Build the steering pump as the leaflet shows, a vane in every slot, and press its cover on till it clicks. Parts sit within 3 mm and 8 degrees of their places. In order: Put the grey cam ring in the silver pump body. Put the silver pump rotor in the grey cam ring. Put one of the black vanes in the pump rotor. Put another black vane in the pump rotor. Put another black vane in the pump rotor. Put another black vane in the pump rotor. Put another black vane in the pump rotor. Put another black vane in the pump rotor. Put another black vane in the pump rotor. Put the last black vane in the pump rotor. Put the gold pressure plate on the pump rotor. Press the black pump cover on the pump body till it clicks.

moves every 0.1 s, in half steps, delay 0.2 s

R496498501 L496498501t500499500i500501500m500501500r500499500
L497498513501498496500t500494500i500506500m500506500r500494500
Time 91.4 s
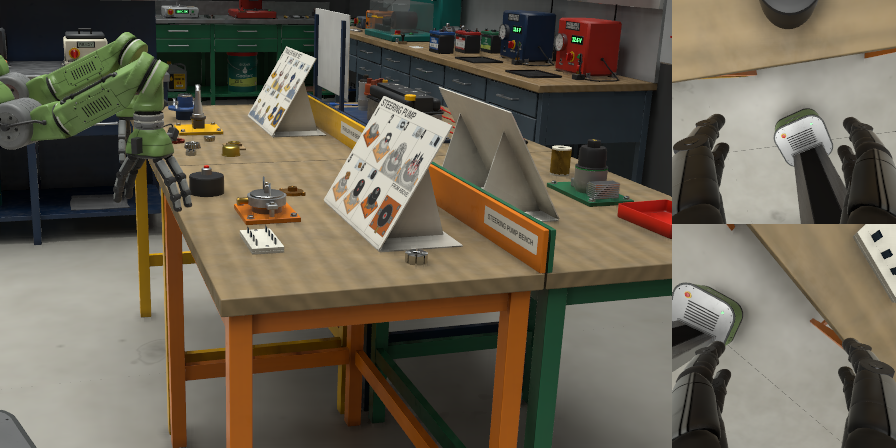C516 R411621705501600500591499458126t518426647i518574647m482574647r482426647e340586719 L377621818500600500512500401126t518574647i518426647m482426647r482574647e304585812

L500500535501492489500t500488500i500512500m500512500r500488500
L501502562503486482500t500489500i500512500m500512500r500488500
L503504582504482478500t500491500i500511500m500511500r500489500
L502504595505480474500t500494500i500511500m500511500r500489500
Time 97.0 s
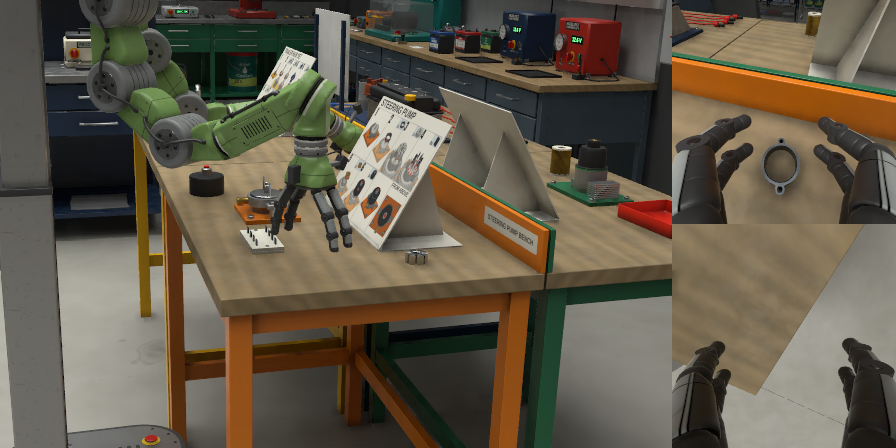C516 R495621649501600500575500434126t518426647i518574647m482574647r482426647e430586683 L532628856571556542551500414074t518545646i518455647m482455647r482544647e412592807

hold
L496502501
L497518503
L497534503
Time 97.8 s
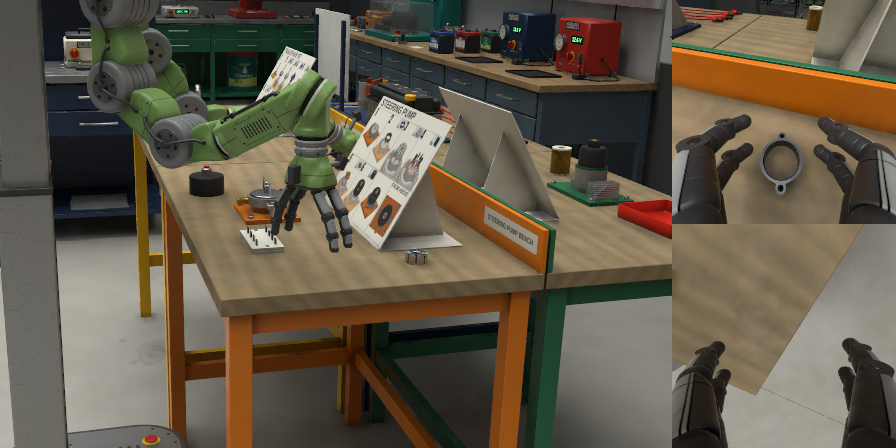C516 R494621649501600500575499434126t518426647i518574647m482574647r482426647e430586683 L531632856571556542551500414074t518545646i518455647m482455647r482544647e412592807

hold
hold
L497498503
hold
hold
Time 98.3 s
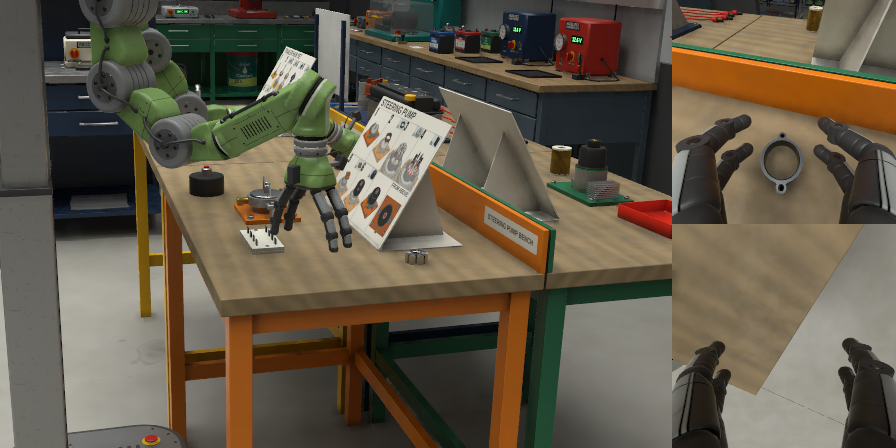C516 R494621649501600500575499434126t518426647i518574647m482574647r482426647e430586683 L531632856571556542551500414074t518545646i518455647m482455647r482544647e412592807

hold
L496512499
L493528498
L493534498
L494530500
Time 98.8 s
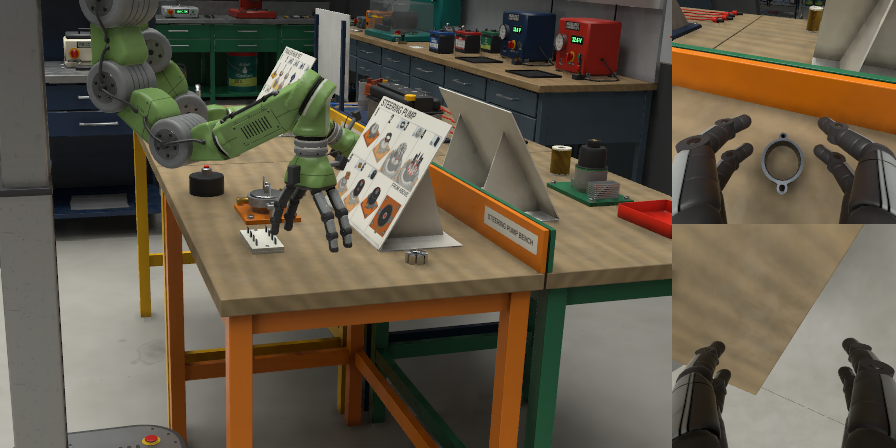C516 R494621649501600500575499434126t518426647i518574647m482574647r482426647e430586683 L531634856571556542551500414074t518545646i518455647m482455647r482544647e412592807

L496518499
hold
L498498501
hold
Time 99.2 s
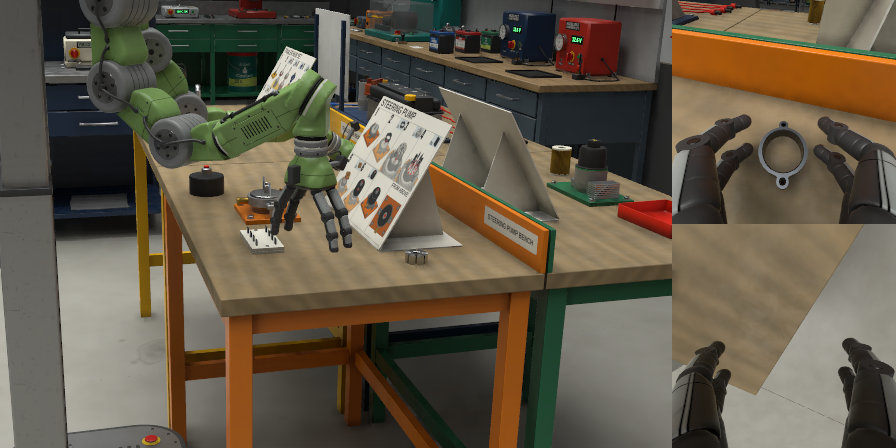C516 R494621649501600500575499434126t518426647i518574647m482574647r482426647e430586683 L530639856571556542551500414074t518545646i518455647m482455647r482544647e412592807

Lt500497500i500503500m500503500r500497500
Lt500491500i500509500m500509500r500492500
Lt500488500i500512500m500512500r500488500
Lt500488500i500512500m500512500r500488500
Lt500498500i500504500m500504500r500496500
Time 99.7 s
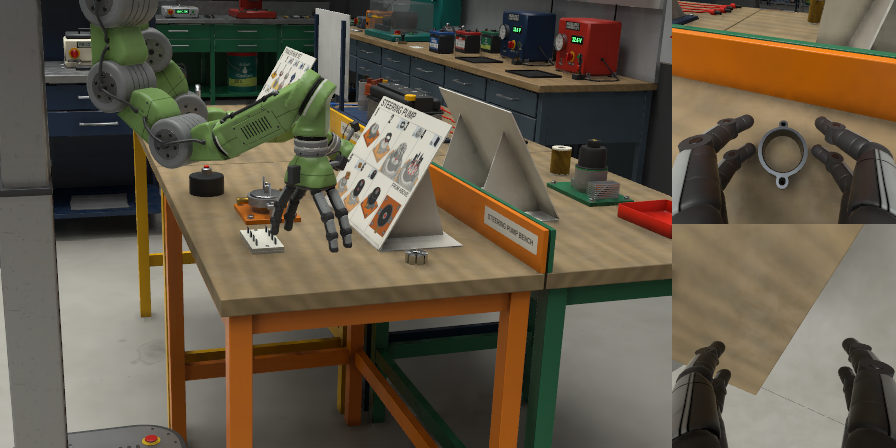C516 R494621649501600500575499434126t518426647i518574647m482574647r482426647e430586683 L530639856571556542551500414059t518537646i518462647m482462647r482538647e412592807

Lt500491498i500515496m500517496r500484496
Lt500481494i500529490m500533490r500468490
Lt500473490i500538483m500544482r500457482
Lt500481493i500527488r500458483
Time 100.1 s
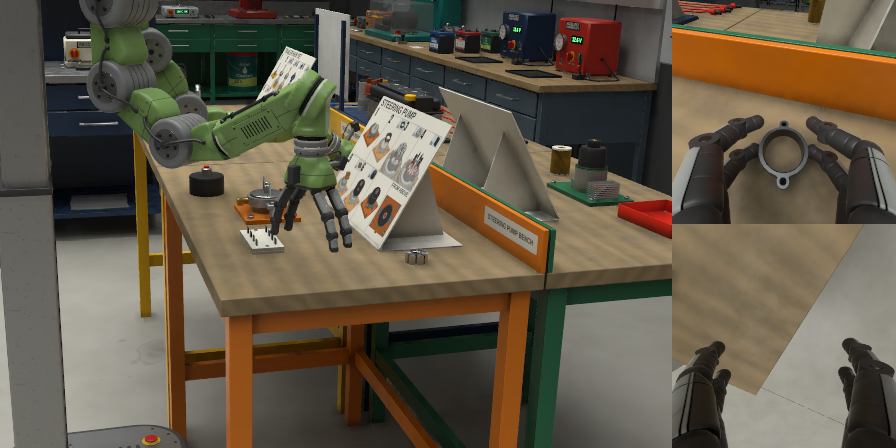C516 R494621649501600500575499434126t518426647i518574647m482574647r482426647e430586683 L530639856571556542551500414029t518524644i518480643m482466646r482534646e412592807

Lt500514506i500479509m500506501r500494501
Li500474512m500507501r500493501
Li500475509m500509500r500491500
Lm500511499r500489499
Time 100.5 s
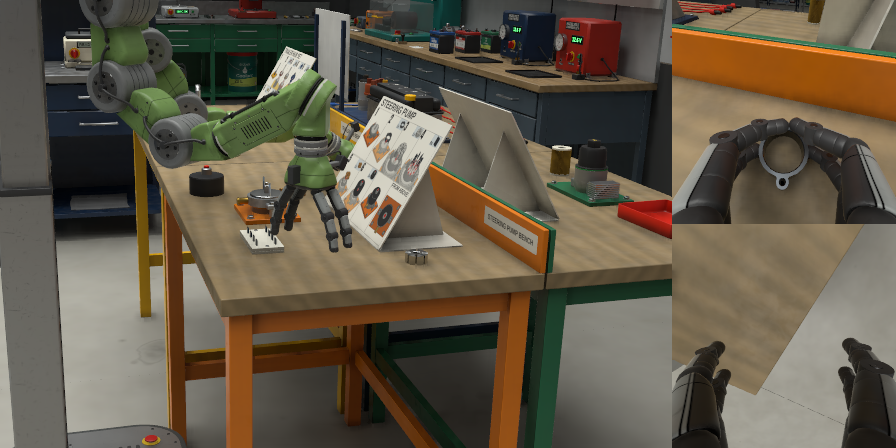C516 R494621649501600500575499434126t518426647i518574647m482574647r482426647e430586683 L530639856571556542551500414024t518523645i518483644m482465648r482535647e412592807

Lt500501500m500512498r500488498
Lm500514498r500487498
L496496501m500515497r500485498
L488484508500494500500m500516497r500484498
L476470517500488500500m500517496r500483497
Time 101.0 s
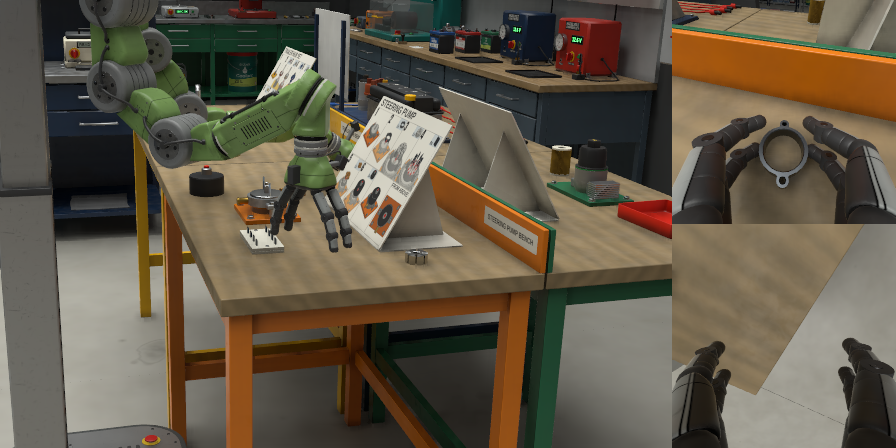C516 R494621649501600500575499434126t518426647i518574647m482574647r482426647e430586683 L530639856571556542551500414040t518528646i518472646m482465648r482535648e412592807

L457462533500478500500m500518496r500482496
L438466547500470500500m500519496r500481496
L428468554502464499500m500520495r500480495
L425472557502462499500m500521495r500479495
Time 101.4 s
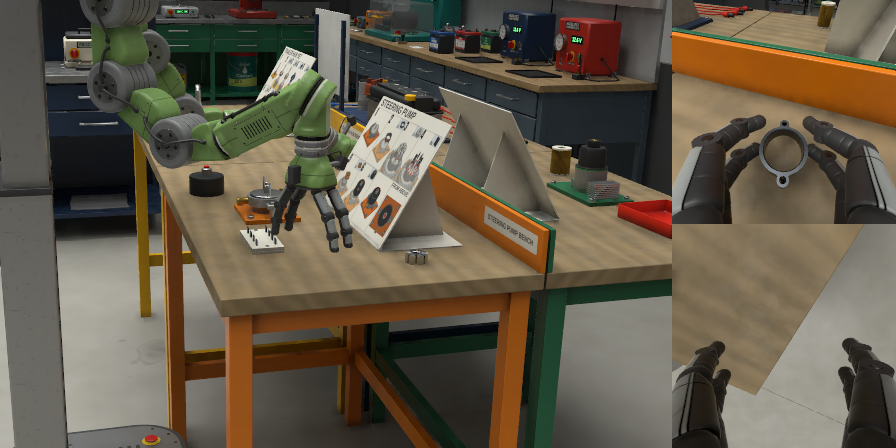C516 R494621649501600500575500434126t518426647i518574647m482574647r482426647e430586683 L524634860566556550560500420040t518528646i518472646m482466648r482534648e408595807

L425474557500460500500m500523494r500478494
L425476559500460500500m500524494r500477494
L425474559500460500500m500525493r500476493
L425474559500460500500m500526493r500475493
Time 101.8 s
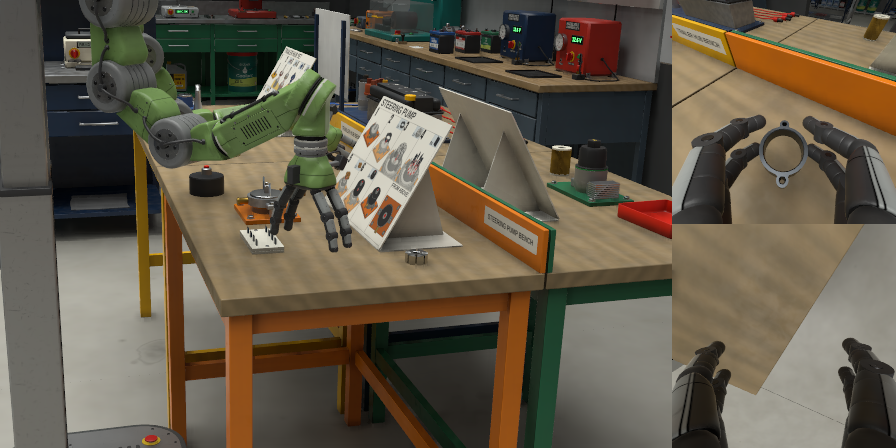C516 R494621649501600500575499433126t518426647i518574647m482574647r482426647e430586683 L509629872551556565579500439040t518528646i518472646m482466648r482534648e403597806

L425472559502460499500m500527492r500474492
L423476557502462501500m500528492r500473492
L423476557501462502500m500529491r500472492
L425474559500460500500m500530490r500471491
